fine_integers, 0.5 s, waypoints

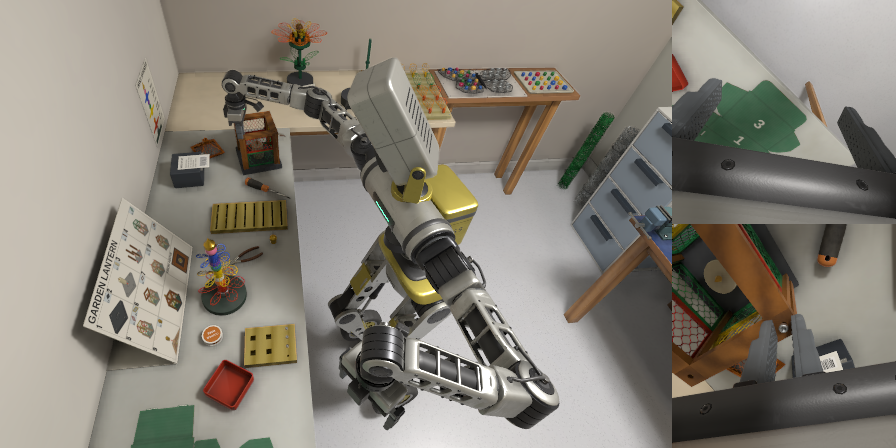R 346 -664 986, 0 0 -100, 37 93 0, 16. L 335 396 1140, 0 0 -100, -33 94 0, 110. Base. Camera 520 595 1925, -28 -59 -76, -93 37 5
34603,-66427,98635,-5918,-30839,15,1550,33475,39625,113989,-5296,30926,-50,11000,0,0,0

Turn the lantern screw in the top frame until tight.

34606,-66443,98647,11183,-29357,6,1550,33474,39627,113988,-5297,30926,-52,11000,0,-5,-3
